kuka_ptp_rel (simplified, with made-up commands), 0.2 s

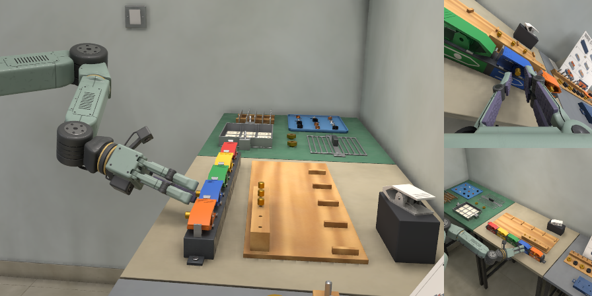R joints -28 97 109 129 -3 -64 39, 728 -327 49, 81 -52 -29, -29 -77 57, 24. Torso joints 610. Base. Camera 584 -1163 350, 24 94 -25, 97 -24 1

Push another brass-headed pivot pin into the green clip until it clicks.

PTP_REL {A1 -1.44, A2 2.85, A3 -3.63, A4 0.86, A5 -6.27, A6 2.50, A7 -0.77}
